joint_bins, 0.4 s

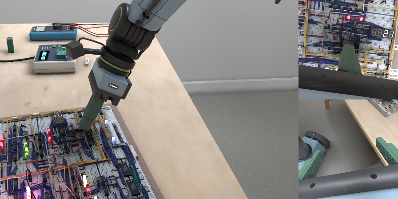R joints 60 32 -43 95 107 -87 111, 443 -65 234, -19 77 -62, 85 44 29, 110. L joints -66 145 13 77 -83 37 86, 546 501 42, 24 39 -89, 76 -65 -7, 0. Torso joints 211. Camera 99 929 414, 51 -73 -46, -81 -58 3

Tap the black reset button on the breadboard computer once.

128 128 128 128 128 128 128 255 129 128 128 128 128 129 128 1 128
